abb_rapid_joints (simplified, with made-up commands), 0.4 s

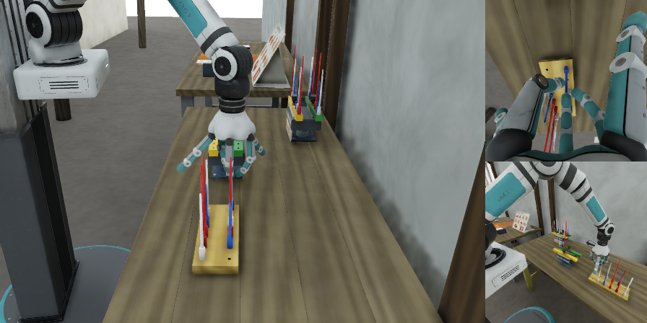R joints 42 44 92 0 44 28, 495 -388 130, 0 0 -100, 35 -94 0, 18, tips 0 -17 147, 109 -36 133, 10 14 146, -10 14 147, -113 -37 129. Torso joints 714. Base. Camera 360 -1269 561, 16 89 -42, 98 -17 2
MoveAbsJ [41.8,44.3,91.8,-0.1,44.0,27.7], v10, fine, tool0;
g_MoveTo 18.2;
Set_thumb [0.0,-17.1,146.8];
Set_index [108.7,-35.5,132.9];
Set_middle [10.4,14.0,146.5];
Set_ring [-9.7,13.7,146.9];
Set_little [-112.7,-36.5,129.3];
Set_torso [714.4];
Set_base [0.0,0.0,0.0];

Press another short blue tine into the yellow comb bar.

MoveAbsJ [41.8,50.7,90.5,-0.3,38.7,27.8], v150, fine, tool0;
g_MoveTo 18.7;
Set_thumb [0.0,-16.3,146.8];
Set_index [112.5,-36.6,129.1];
Set_middle [10.2,13.5,146.9];
Set_ring [-9.8,13.6,147.1];
Set_little [-112.7,-36.5,129.4];
